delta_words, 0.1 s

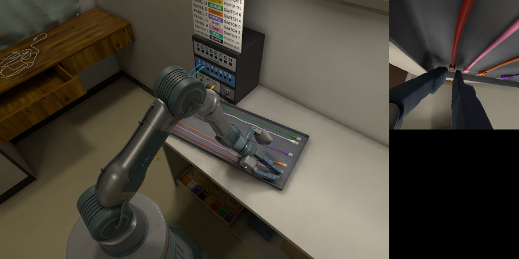R 245 893 493, 75 54 -38, 52 -13 84, 15. Base. Camera 1681, -7 77 64, 100 9 0

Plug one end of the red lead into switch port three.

R left 1 down 6 near 1 tipaway 1 tipright 1 B500500500
